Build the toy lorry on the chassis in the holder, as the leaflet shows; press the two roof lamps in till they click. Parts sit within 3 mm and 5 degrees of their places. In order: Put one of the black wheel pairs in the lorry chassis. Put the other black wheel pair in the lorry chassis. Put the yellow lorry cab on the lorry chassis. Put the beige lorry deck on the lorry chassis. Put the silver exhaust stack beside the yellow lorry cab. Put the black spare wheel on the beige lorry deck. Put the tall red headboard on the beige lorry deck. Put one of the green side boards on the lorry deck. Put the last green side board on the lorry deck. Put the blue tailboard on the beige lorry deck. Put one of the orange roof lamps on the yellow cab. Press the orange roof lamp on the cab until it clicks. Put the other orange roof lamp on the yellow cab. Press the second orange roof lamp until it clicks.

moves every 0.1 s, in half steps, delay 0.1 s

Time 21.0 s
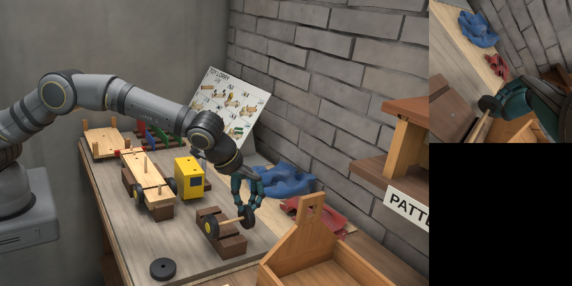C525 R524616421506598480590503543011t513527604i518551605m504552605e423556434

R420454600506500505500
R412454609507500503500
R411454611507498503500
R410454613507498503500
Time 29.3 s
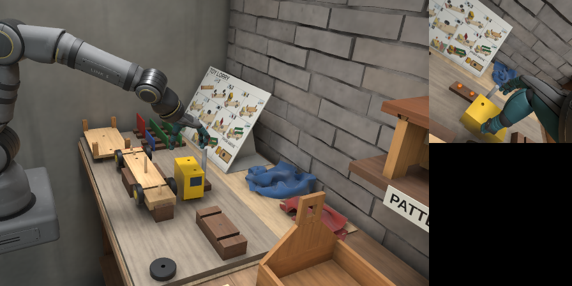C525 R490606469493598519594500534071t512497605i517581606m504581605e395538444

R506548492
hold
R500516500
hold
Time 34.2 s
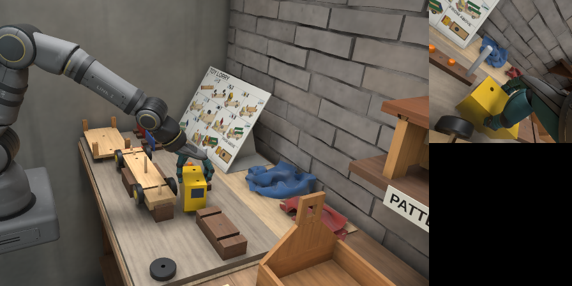C525 R494621454500600500598500519051t513506605i518569605m503570605e399539445

R496418505500496500500
R494398508500492500500
R489394510500488500500
R483410517500480500500
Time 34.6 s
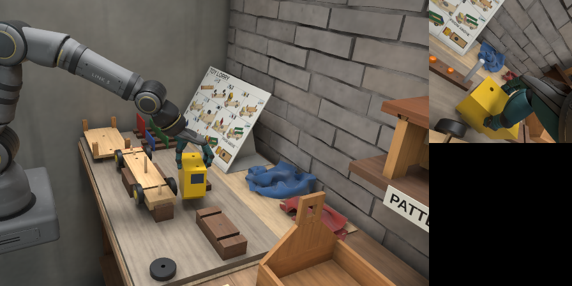C525 R493609455500600500598500522051t513506605i518569605m503570605e395538444

R476432524500474500500
R467454533500464500500
R459466540500458500500
R455472545500452500500
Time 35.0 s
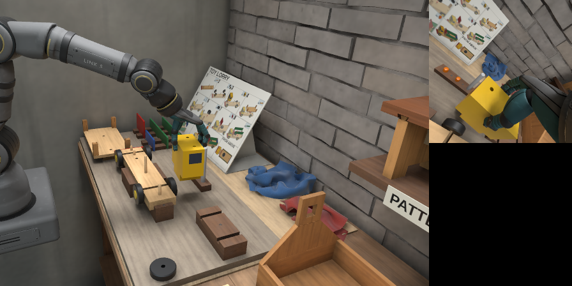C525 R489599459500600500593500536051t513506605i518569605m503570605e390536443

R451474548500450500500
R451474548500448500500
R451474548500448500500
R451474548500448500500
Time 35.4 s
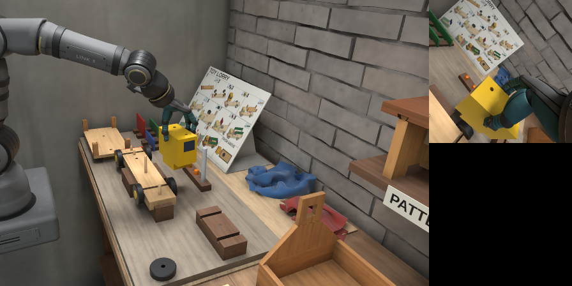C525 R481595466501600499580500560051t513506605i518569605m503570605e385535442

R453474549500448500500
R453478549500448500500
R451484548501448503500
R451494548501448503500
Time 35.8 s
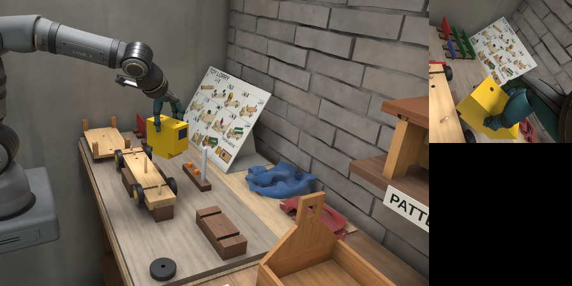C525 R474591474501600499560500580051t513506605i518569605m503570605e383535442

R451502548501448503500
R451508548500448500500
R451512548500448500500
R451512548500448500500
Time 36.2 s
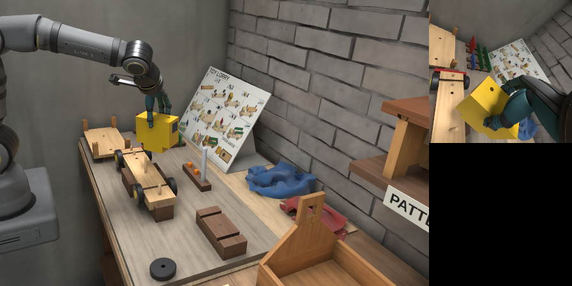C525 R466592482501600500535500594051t513506605i518569605m503570605e383535442

R451514548500448500500
R453514549500448500500
R453514549500448500500
R454512547499448502500
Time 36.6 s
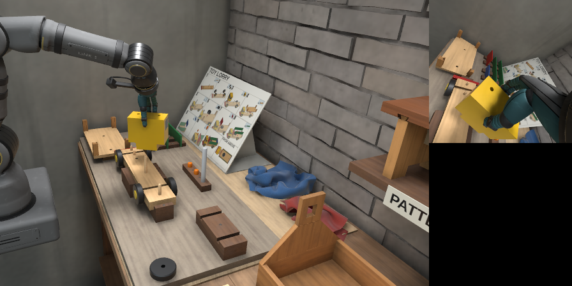C525 R458594489501600500507500600051t513506605i518569605m503570605e384535443

R452512546499448502500
R452512546499450502500
R452512546502450501500
R456514541502454501500
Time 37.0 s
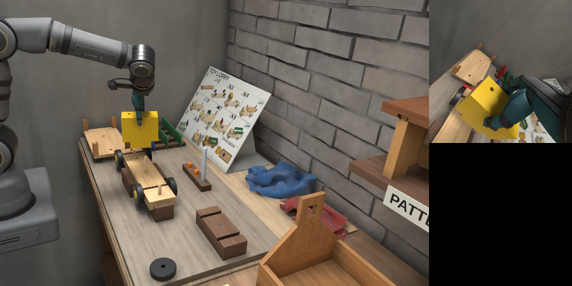C525 R450596497501600499479501598051t513506605i518569605m503570605e386536445

R463518538502460501500
R472524527500472500500
R483526517500482500500
R492520507
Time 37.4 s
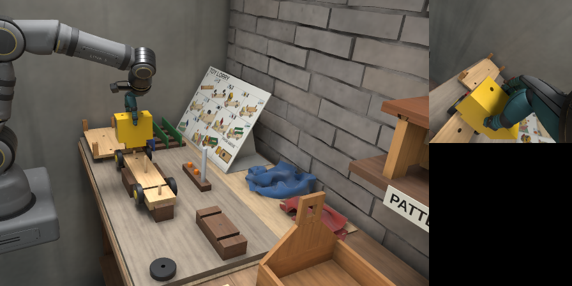C525 R444600503501600500458500591051t513506605i518569605m503570605e389536448

hold
R500502500
hold
hold
hold
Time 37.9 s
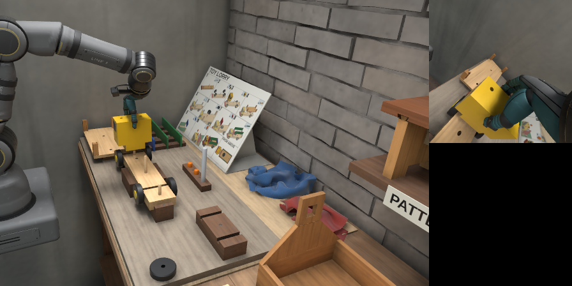C525 R444602503501600500457500590051t513506605i518569605m503570605e390536448

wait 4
R499500497501500503500
R499504497
R499508497
R501510498
R500510500
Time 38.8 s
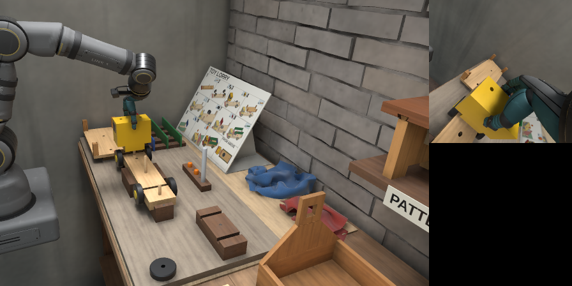C525 R444603503500600501457499590051t513506605i518569605m503570605e390537448

R500510500
R500510500
R501512498
R501512498
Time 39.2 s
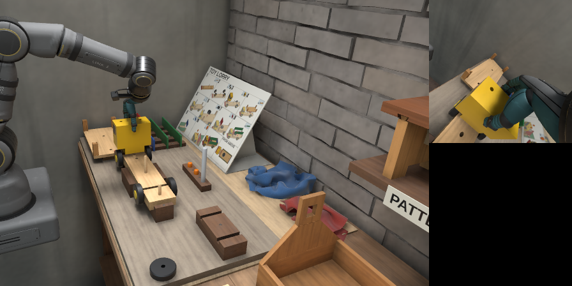C525 R443605503499600500457499590051t513506605i518569605m503570605e390537448

R501510498t502523497i499485497m501491498
R500510500
R500508500
hold
